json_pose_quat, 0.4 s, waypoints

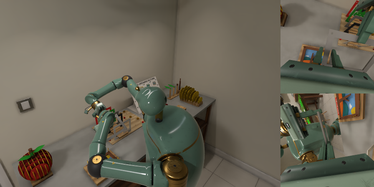R 381 -319 275, -52 67 -53, 28 -46 -84, 2. L 413 -226 243, 28 -46 -84, -81 -58 5, 28. Base. Camera 258 685 952, -10 -89 -44, -99 13 -2
{"right": {"position": [0.381, -0.319, 0.275], "rotation": [0.452, -0.837, -0.256, 0.170], "gripper": 0.002}, "left": {"position": [0.413, -0.226, 0.243], "rotation": [0.151, 0.858, -0.430, 0.237], "gripper": 0.028}, "base": [0.000, 0.000, 0.000]}

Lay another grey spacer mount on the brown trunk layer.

{"right": {"gripper": 0.000}, "left": {"position": [0.413, -0.227, 0.244], "gripper": 0.000}}
